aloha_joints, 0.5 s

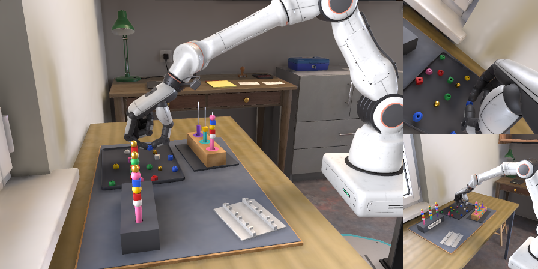R joints 1 25 91 9 33 -35, 759 44 55, 1 0 -100, 97 23 0, 0, tips 24 50 155, 26 81 157, 9 61 96, -14 57 86, -30 58 77. Torso joints 329. Base. Camera 623 981 427, -2 -94 -33, -100 2 0
[0.013, 0.438, 1.591, 0.161, 0.572, -0.614, 0.00, 0.024, 0.050, 0.155, 0.026, 0.081, 0.157, 0.009, 0.061, 0.096, -0.014, 0.057, 0.086, -0.030, 0.058, 0.077, 0.329, 0.000, 0.000, 0.000]

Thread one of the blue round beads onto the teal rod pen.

[0.103, 0.215, 1.687, 0.232, 0.813, -0.960, 0.00, 0.025, 0.057, 0.152, 0.026, 0.075, 0.154, 0.009, 0.063, 0.090, -0.015, 0.060, 0.080, -0.030, 0.059, 0.073, 0.329, 0.000, 0.000, 0.000]
